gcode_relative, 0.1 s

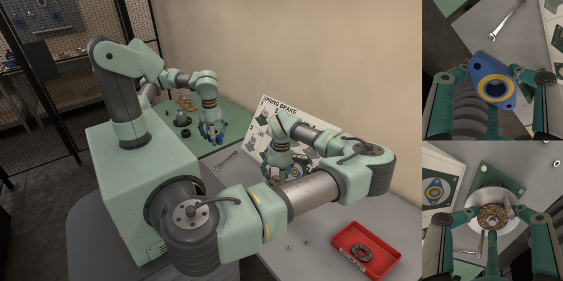R 454 5 130, 1 1 -100, -100 1 -1, 52, tips 0 -34 146, 30 17 146, -30 17 146. L 350 275 214, 0 0 -100, 100 1 0, 55, tips 0 39 147, 30 -17 146, -30 -15 146. Base. Camera -18 -445 758, 36 74 -57, 86 -50 -10

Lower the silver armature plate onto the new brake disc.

T1 G91 G1 X-0.6 Y0.6 Z0.9 A0.0 B0.0 C0.0 S37.4
T1 M100 (index) 1.7 0.4 1.0
T1 M100 (middle) -2.0 0.4 0.2
T2 G91 G1 X0.0 Y0.0 Z0.0 A0.0 B0.0 C0.0 S40.4
